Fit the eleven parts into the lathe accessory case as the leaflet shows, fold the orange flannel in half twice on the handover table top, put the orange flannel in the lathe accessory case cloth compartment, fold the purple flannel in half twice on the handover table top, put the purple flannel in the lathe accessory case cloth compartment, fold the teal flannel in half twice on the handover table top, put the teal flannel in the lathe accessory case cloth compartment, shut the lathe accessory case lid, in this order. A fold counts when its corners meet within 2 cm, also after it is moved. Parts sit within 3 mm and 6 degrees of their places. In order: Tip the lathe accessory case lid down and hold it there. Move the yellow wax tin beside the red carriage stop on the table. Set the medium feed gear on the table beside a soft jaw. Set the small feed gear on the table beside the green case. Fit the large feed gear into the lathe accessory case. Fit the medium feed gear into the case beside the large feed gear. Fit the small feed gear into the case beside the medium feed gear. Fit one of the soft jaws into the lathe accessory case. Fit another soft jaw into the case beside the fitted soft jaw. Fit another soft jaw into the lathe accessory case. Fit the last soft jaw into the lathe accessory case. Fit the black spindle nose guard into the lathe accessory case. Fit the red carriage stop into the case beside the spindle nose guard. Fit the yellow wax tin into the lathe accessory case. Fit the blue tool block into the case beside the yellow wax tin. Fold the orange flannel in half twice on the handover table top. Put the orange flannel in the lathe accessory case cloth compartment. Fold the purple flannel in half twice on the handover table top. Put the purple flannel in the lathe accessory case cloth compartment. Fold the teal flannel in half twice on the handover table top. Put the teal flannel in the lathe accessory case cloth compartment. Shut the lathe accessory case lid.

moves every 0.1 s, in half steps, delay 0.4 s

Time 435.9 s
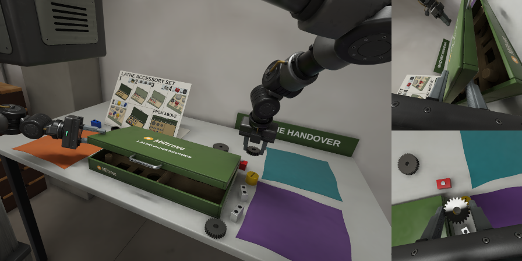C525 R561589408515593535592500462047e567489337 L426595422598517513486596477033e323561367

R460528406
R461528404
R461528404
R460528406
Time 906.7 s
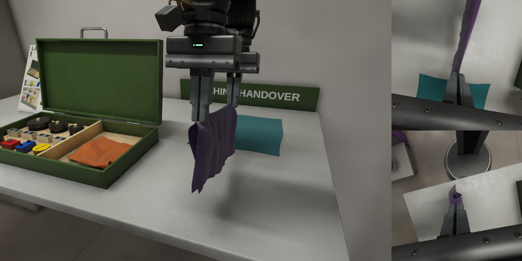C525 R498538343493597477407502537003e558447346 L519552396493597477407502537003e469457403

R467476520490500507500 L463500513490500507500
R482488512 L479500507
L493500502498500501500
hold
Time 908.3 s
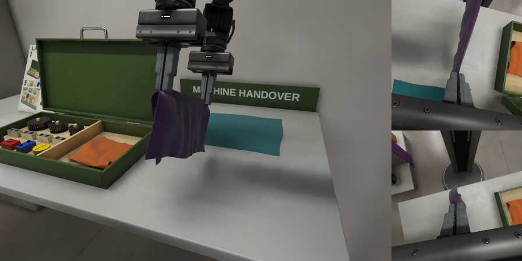C525 R484528352484591462407500537003e545439353 L504552402485591462407500537003e463459410

hold
hold
hold
R492508498504500499500 L489502503504500499500
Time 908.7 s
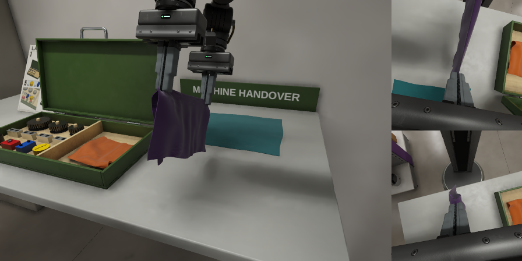C525 R484528352484591462407500537003e545439353 L504552402485591462407500537003e463459410

R482520497509498496500 L479502507509498498500
R474530495514496496500 L471502508514496496500
R470534496516496496500 L466502509516496496500
R468538495518496497500 L461504512518494497500e449490540
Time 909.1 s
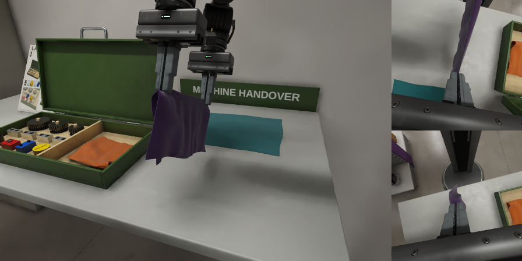C525 R484528352484591463407500537003e545439353 L504552402485591462407500537003e463459410

R468540495519494497500 L462504510519494497500
R468544495519494497500 L460504510520494495500
R469544498521494498500 L460504510520494495500
R469544500521494498500 L457504511519494497500
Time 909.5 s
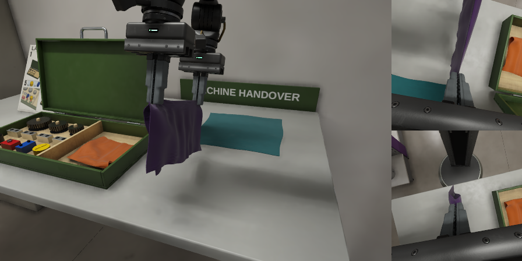C525 R479535351488595471406499535003e541442355 L498553403488595471406498535003e454458417

R468544502521494498500 L457504511521494498500
R473542501519494497500e466540503 L461504512519494499500
R477538502517494499500e474550497 L466504509517494499500
R479532502515496498500e478546496 L471504506515496500500
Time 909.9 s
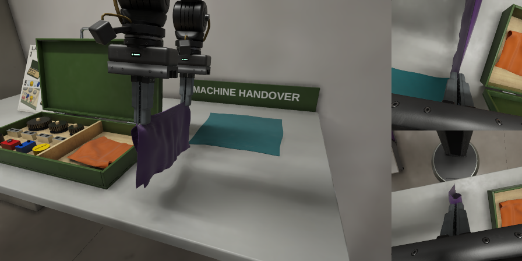C525 R472544351491598485405496531003e534449357 L489554405492598485405497530003e443457424

R484526504513496499500e478528498 L478504506513496499500
R491518502e490514499 L486504504
R498512499e497512497 L496506501
R502512499e504516495 L502512499
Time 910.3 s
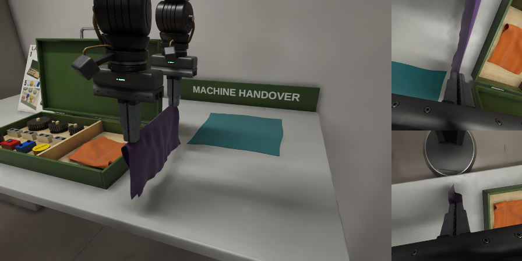C525 R467552351492600497404493526002e528457357 L482554408493600498404494526003e437457427

R507516498e509526490 L507516498
R511520497e514532487 L509520496
R514520496e514532485 L513520497
R518516495e518524486 L516518496
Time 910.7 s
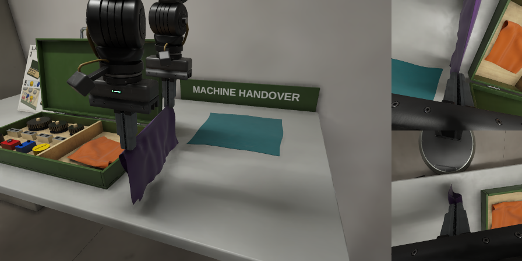C525 R465556351493600502403493524002e525462357 L479556408494600502403493524003e435457428

R521512493e522512489 L520512495
R525510492 L525510492
R527508491 L529508494
R527508491 L529508494
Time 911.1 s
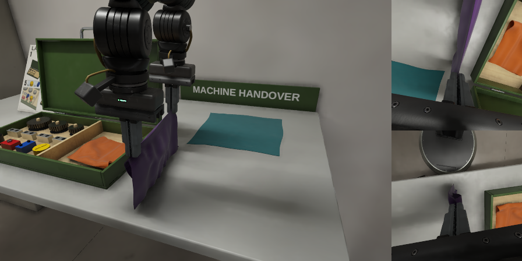C525 R467560351493600501403493524002e528467355 L481560408493600501403493524003e437460426

R527508493 L529508492
R527512493 L527510493
R527514493 L527512493
R527514493 L527512493
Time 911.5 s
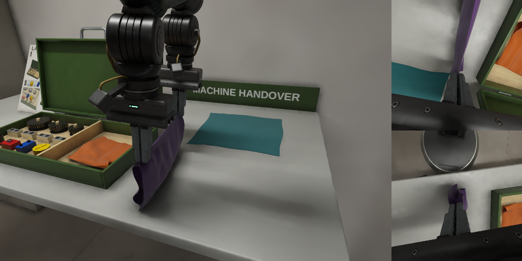C525 R473562350493600502403493524002e533469352 L486562407493600501403493524003e442462424

R525514492 L527514493
R525516492 L527516493
R525518492 L524518494
R527520493 L524518494
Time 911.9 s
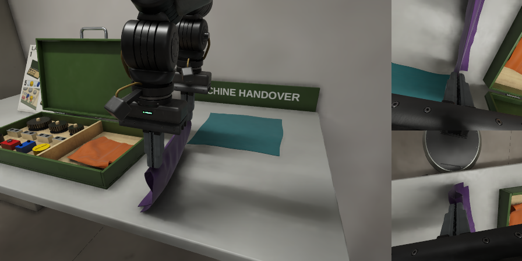C525 R478564348493600502403493524002e538470350 L492564405493600501403493524003e447463420

R525522492 L522522496
R522522494 L522524494
R521524493 L522526494
R521526493 L522524494
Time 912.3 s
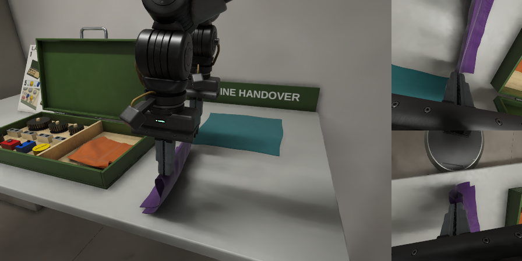C525 R483568347493600502403493524002e543472347 L497567404493600501403493524003e452466416

R522526494 L520524495
R521524493 L520524495
R521524493 L522524496
R520526495 L522524496
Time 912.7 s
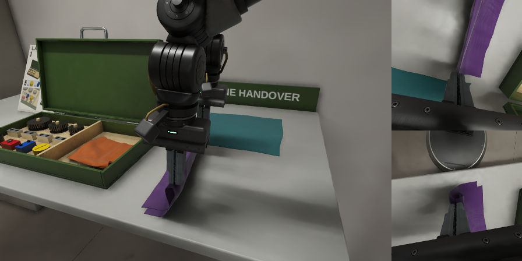C525 R488572346493600501403492524002e547475344 L502572403493600501403493524003e456469411

R522526496 L522526496
R521524493 L522524496
R521524493 L521524493
R521524493 L521524493
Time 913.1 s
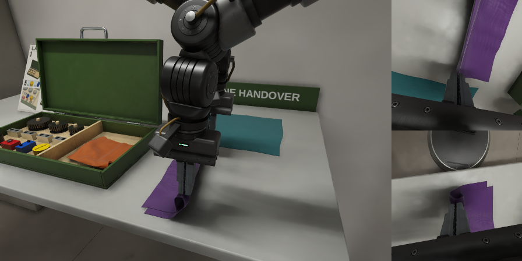C525 R492578345493600502403493524002e551478340 L506578402493600501403493524003e461473406

R518520495 L518522495
R516516496e512518479 L516518496
R511514497e513520477 L513512499502500499500
R507510496e507516483 L509508498
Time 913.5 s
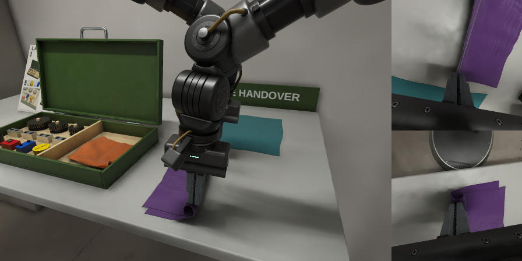C525 R497583344493600501403493524002e554481337 L511583400493600501403493524003e466477398

R507506498 L506506500
R504504499 L504504499
hold
hold
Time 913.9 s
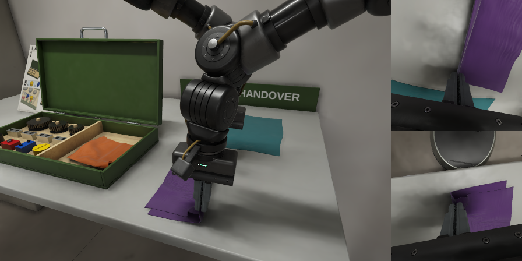C525 R499586343493600501403493524002e557484332 L514586400493600502403493524003e470480391

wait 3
R497498497
hold
R498500499
hold
hold
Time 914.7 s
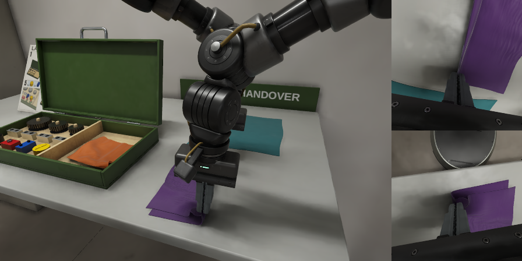C525 R500587343493600502403493524002e558485331 L514587399494600502403493524003e471481388

R505500497501500498511 L504500499498500499510
R509500496499500496500 L509502498499500498500
R509500496 L509502498
L505500497e496512491
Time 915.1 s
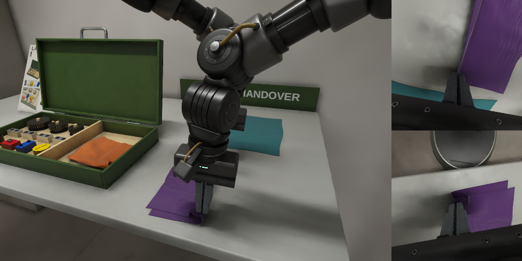C525 R500587343493600502403493524002e557485331 L515587399494600502403493524003e471481388

Le494518492
hold
Le491514493
hold
